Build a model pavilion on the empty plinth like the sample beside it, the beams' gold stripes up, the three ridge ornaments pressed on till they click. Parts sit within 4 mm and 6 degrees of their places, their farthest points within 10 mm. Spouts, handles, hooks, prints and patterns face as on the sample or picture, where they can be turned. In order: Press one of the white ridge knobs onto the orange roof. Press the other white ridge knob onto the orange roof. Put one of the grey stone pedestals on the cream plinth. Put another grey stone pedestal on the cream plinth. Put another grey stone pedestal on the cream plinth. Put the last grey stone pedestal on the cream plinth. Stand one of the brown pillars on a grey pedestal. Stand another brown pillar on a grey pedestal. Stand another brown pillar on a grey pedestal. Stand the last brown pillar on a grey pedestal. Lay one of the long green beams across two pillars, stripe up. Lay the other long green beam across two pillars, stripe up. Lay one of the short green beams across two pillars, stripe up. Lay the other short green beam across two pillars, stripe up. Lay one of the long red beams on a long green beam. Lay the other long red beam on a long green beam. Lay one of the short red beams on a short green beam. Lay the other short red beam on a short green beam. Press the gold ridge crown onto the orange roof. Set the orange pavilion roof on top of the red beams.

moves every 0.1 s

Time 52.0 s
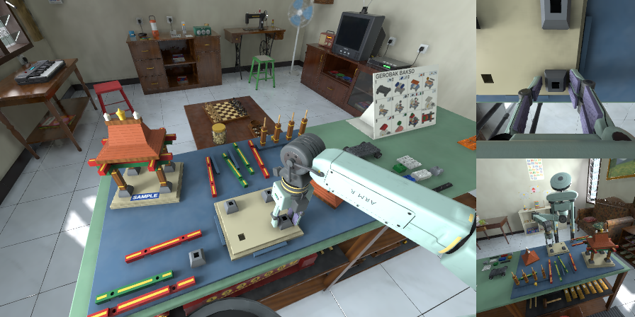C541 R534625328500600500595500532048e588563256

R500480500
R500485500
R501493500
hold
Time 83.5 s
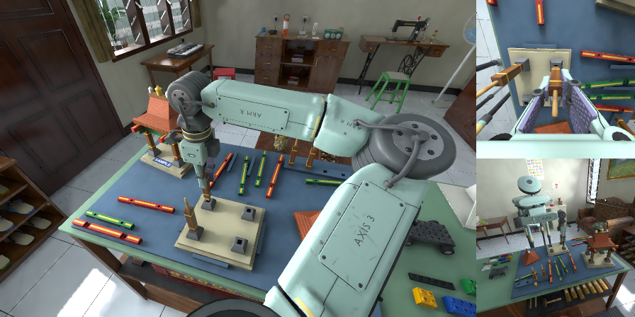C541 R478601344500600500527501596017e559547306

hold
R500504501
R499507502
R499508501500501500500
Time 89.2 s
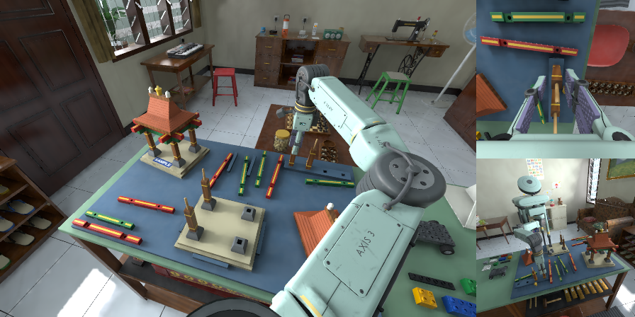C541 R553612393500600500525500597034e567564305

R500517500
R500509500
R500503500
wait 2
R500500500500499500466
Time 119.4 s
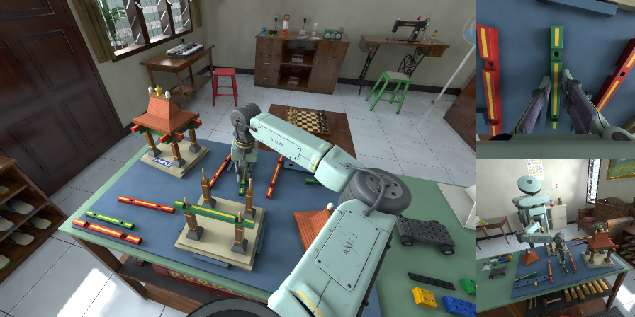C541 R506633378499600500401499513016e565577309

hold
hold
hold
hold
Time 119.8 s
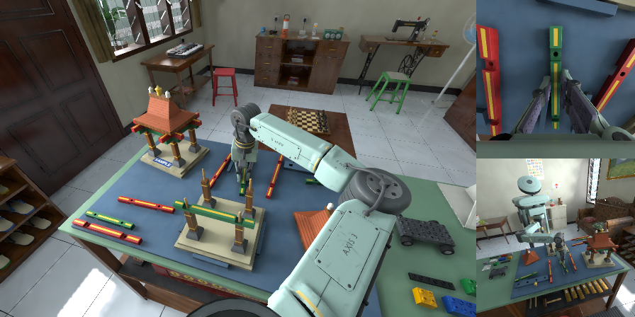C541 R506633378499600500401499513015e565577309

R500494500
R499484500500501500500
R496477498500505500500
R491476496500510500500
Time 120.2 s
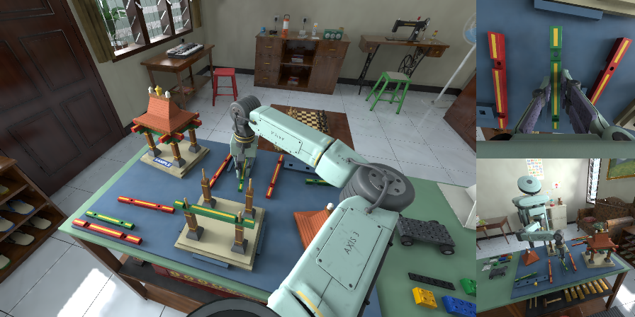C541 R505626377499600500402499518015e565574309

R488477494500515500500
R486476492499518500500
R485476490499519500500
R485476490500518500500
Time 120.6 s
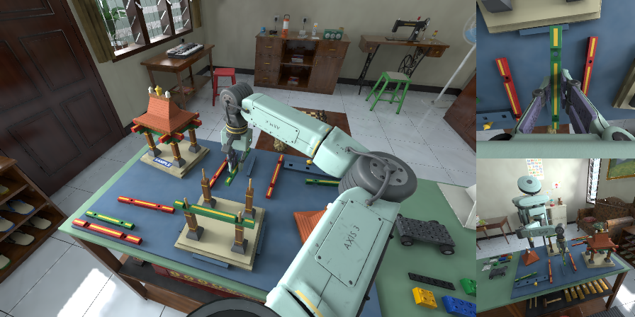C541 R499616374499600500410499543015e563568310

R486476489500518500500
R487475489500519500500
R487475488499520500500
R488476487499519500500e496476497
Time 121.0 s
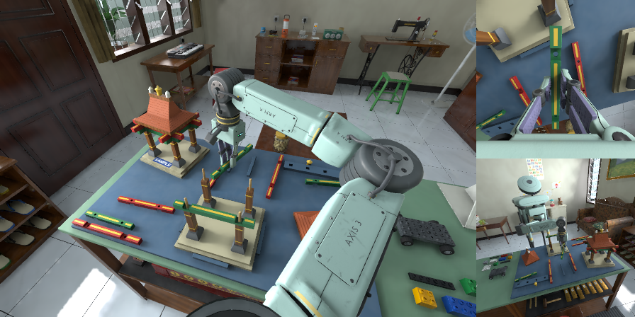C541 R493605369500600500425500566015e561561310

R489476486500519500500e496469493
R491476485500519500500e497473492
R492475485499519501500e498479493
R493476485499519501500e498485495
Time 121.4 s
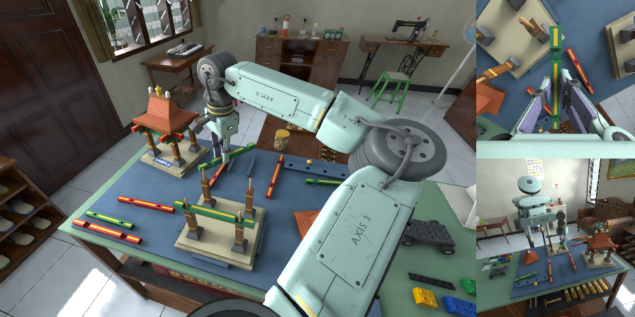C541 R489595362499600500447500585015e559550307

R494476484500519500500e499488495
R495476483500518500500e499488494
R497475483499518500500
R498476483499519500500
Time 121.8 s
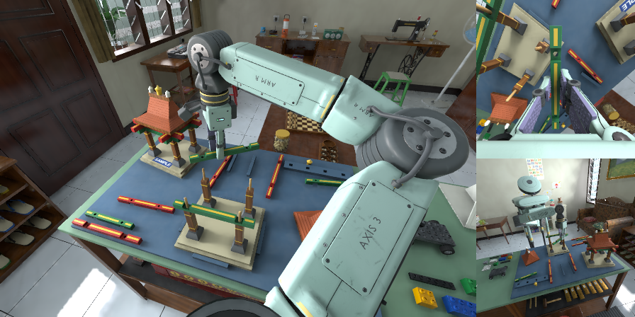C541 R488584355499600500472500596015e559544304

R499478483499519500500
R500480483500519500500
R501486483500519500500
R502493483499519500500e505493489
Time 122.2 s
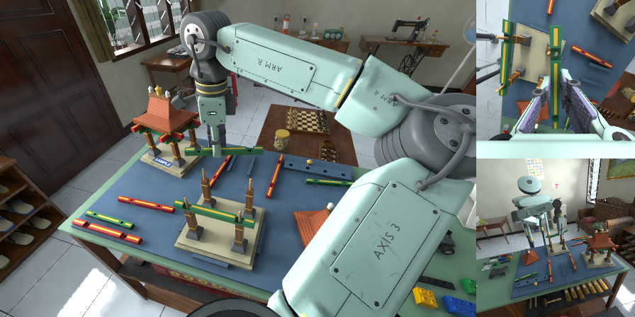C541 R488577348500600500500500600015e560536298

R502501484499518500500e508503494
R503507484499518500500e510511497
R503512486500515500500e510513498
R503517491500510500500
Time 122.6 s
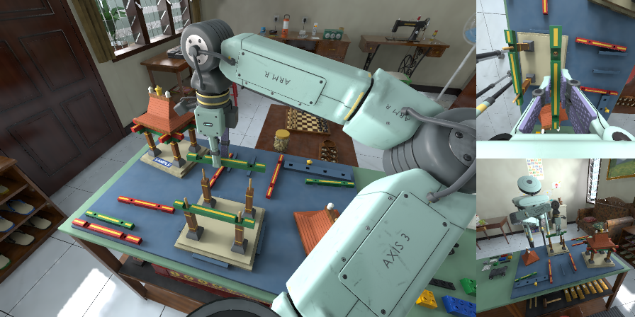C541 R489580342499600500524500597015e564540296

R502515496500505500500
R500508499
hold
R500500500500500500500
hold
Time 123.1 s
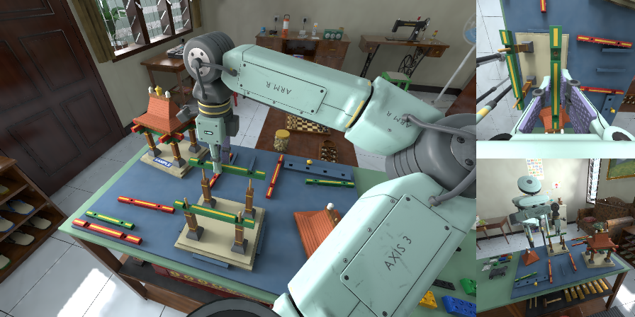C541 R489584341499600500527500596015e565541296

R500502500500501500500
R499507500500502499500
R499510500
R500510500500501500500
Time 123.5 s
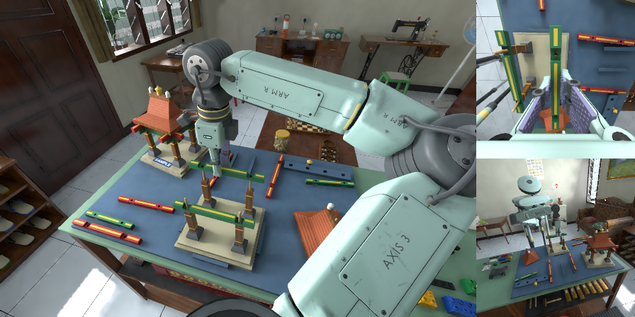C541 R489587341500600500529500596015e565541296

R500512500
R500517500
R500522500
R500522501
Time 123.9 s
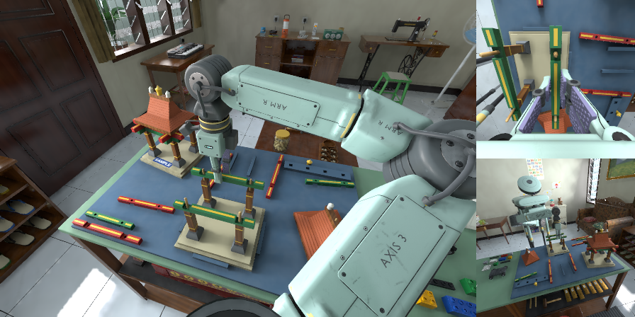C541 R489594341501600499529500596015e566544297

R500520500
R500516500
R500512500
hold
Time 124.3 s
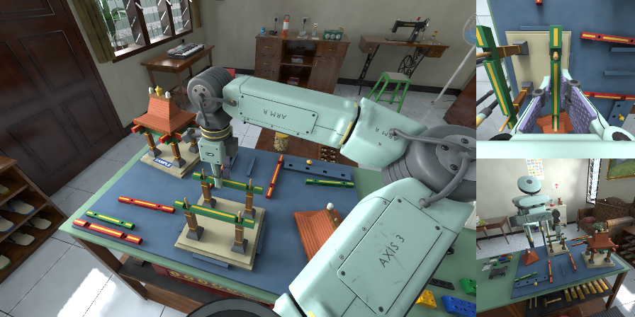C541 R489598341500600500529500596015e567546298

R500507500
R500504501
R500503500
hold
R500503500
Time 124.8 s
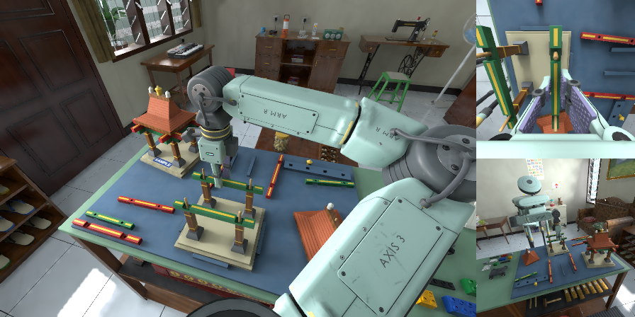C541 R489597341500600500529500596015e567546297

hold
hold
R500503500500500501511
hold
hold
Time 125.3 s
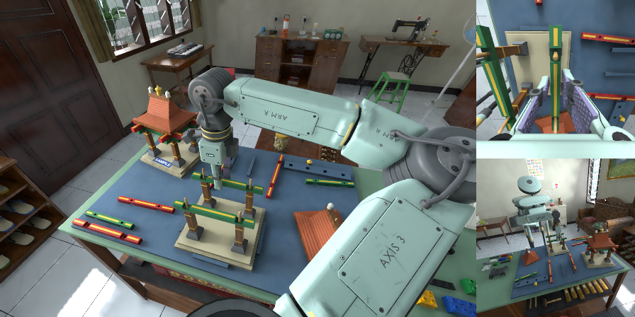C541 R489598341500600500529500596025e567547297

R500500500500500500500
R500494500
R500483500
R505476501
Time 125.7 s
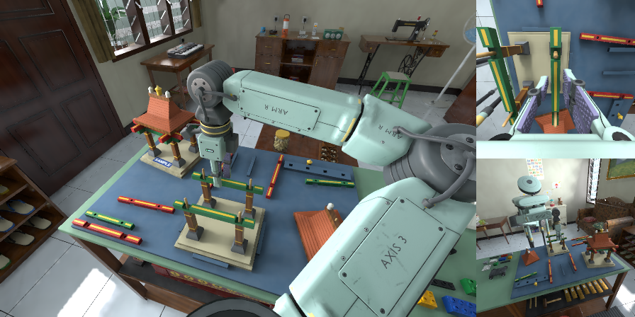C541 R489593341500600500529500596026e567545297

R514476504500499500500
R526483508
R537493512500498500500
R542502513500497500500
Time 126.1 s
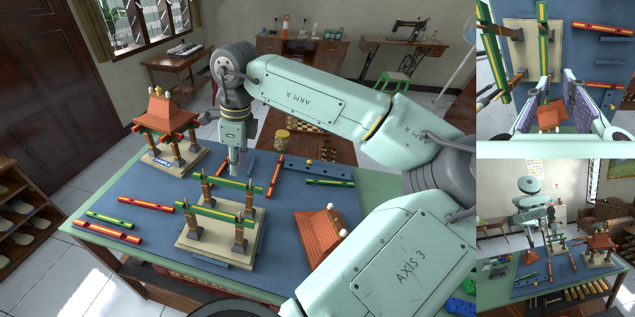C541 R502588345499600500527500596026e570545291

R542507513
R544512514500498499500
R545517514500497499500
R546521515500497500500e512509482
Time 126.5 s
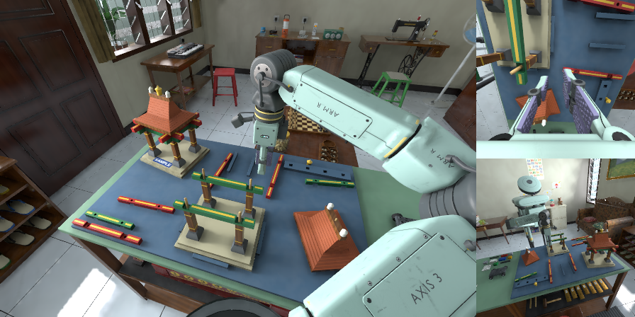C541 R520594351499600500523500597026e577552285

R548522515500497500500e510502480
R548521515500497499500e508505485
R546521515500497499500
R547522515501497499500
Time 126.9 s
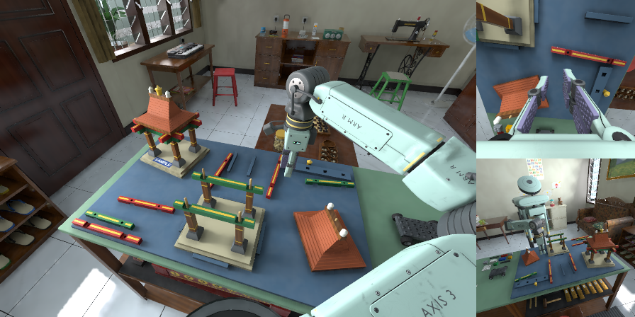C541 R541603357499600499518501598026e581556279

R547522515501498500500
R547522515501498500500
R546521515500497499500
R547521515500497499500
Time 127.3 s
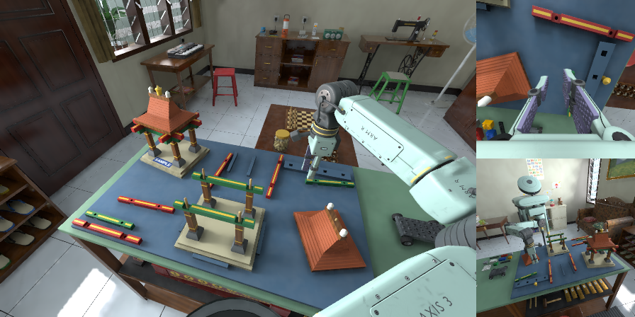C541 R559611363499600499515501599026e583562277

R547521516501497499500
R545522515501497500500
R541521514
R532521512501498499500
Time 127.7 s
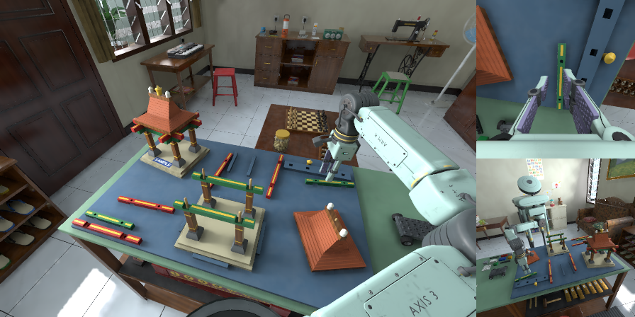C541 R580622369499600499511501599026e583568279

R517521507
R506517503
R501508502
hold
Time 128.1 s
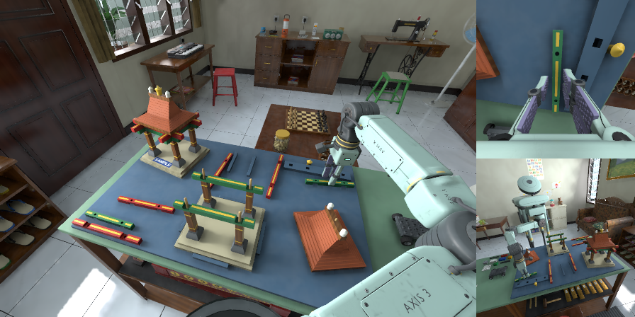C541 R583627370500600500510500599026e583571280

R500499500500500500500
hold
R500503500
R499509501
R499513501
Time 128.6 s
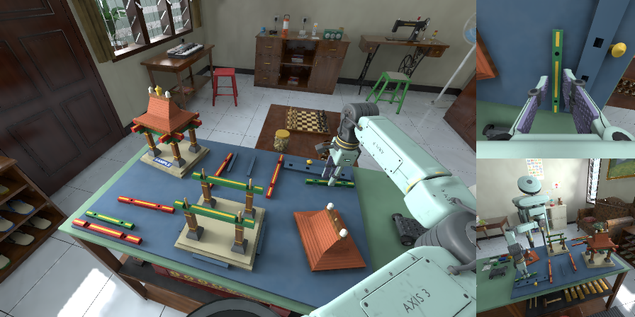C541 R583629370500600500510500599026e583572280

R499514500
R499510500
R500505500
R500501500
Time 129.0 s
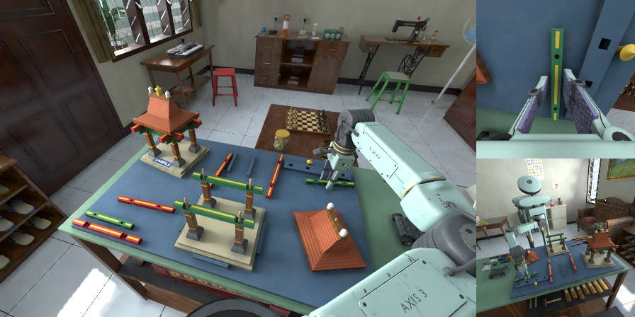C541 R583633371499600500510500599026e583574280

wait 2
R500499500500500500474
hold
R500500500
hold
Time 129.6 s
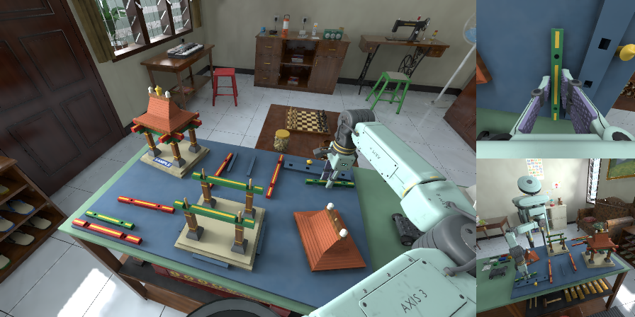C541 R583633371500600500510500599016e583574280

hold
hold
hold
hold
